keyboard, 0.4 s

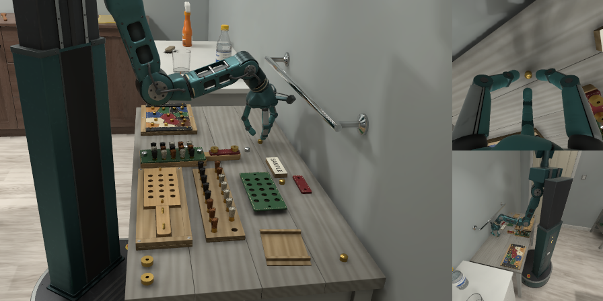R 136 537 1273, 6 100 3, -76 7 -65, 34, tips 0 -25 152, 22 13 153, -22 13 153. Base. Camera 576, 2 43 90, 100 -5 0

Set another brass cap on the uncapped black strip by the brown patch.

> a1 f20 w1 k1 j3 x14 thumb 0 7 0 index -8 -5 0 middle 8 -5 0
